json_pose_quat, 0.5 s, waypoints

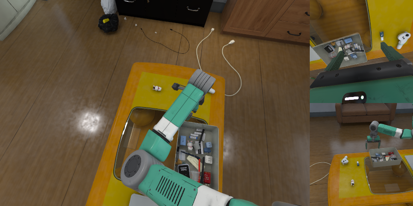R 121 -369 280, 0 0 -100, 0 -100 0, 110. Base. Camera 215 -58 961, 9 -40 -91, -97 -22 0
{"arm": {"position": [0.121, -0.369, 0.280], "rotation": [0.000, -1.000, 0.000, -0.001], "gripper": 0.110}, "base": [0.000, 0.000, 0.000]}

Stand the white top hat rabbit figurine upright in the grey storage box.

{"arm": {"position": [0.119, -0.370, 0.280], "rotation": [0.000, -1.000, 0.000, 0.000]}, "base": [0.028, 0.001, 0.000]}
